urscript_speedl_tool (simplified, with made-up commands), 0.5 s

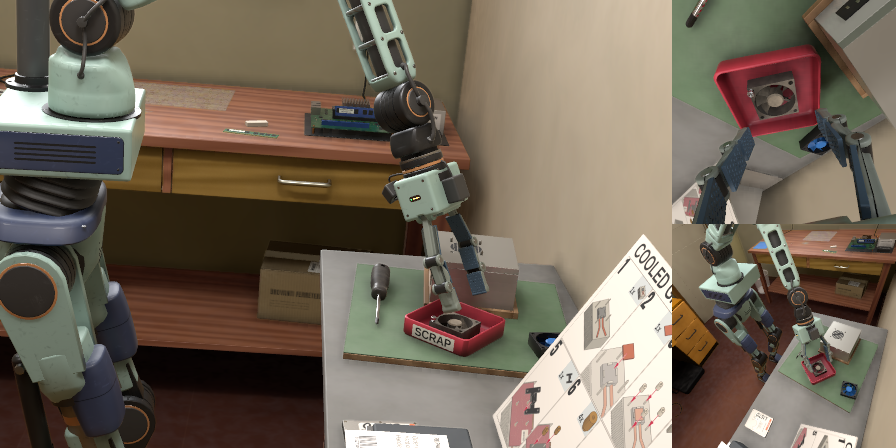R 239 623 1506, 39 88 -26, 55 0 83, 78. Base. Camera 708, 3 34 94, 100 -8 0

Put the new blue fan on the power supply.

speedl(in_tool([-0.137, 0.053, 0.058, -0.41, 0.00, -0.78]), a=5)
rq_move(111)
set_base([0.000, 0.000, 0.000])
